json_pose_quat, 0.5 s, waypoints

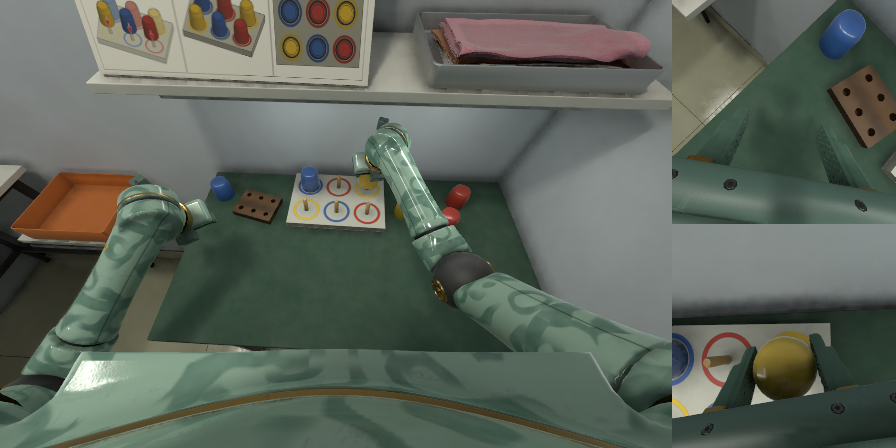R 621 -94 86, 49 6 -87, 13 -99 1, 52. L 418 332 119, 44 24 -87, 49 -87 1, 70. Base. Head 0 58. Camera 120 0 605, 53 0 -85, 0 -100 0
{"right": {"position": [0.621, -0.094, 0.086], "rotation": [0.013, -0.965, -0.062, -0.256], "gripper": 0.052}, "left": {"position": [0.418, 0.332, 0.119], "rotation": [0.063, -0.934, -0.246, -0.252], "gripper": 0.070}, "base": [0.000, 0.000, 0.000], "head": [0.001, 1.012]}

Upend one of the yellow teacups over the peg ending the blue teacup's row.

{"right": {"position": [0.620, -0.093, 0.074], "rotation": [0.014, -0.965, -0.062, -0.256], "gripper": 0.048}, "left": {"position": [0.418, 0.331, 0.119]}, "base": [0.000, 0.000, 0.001]}
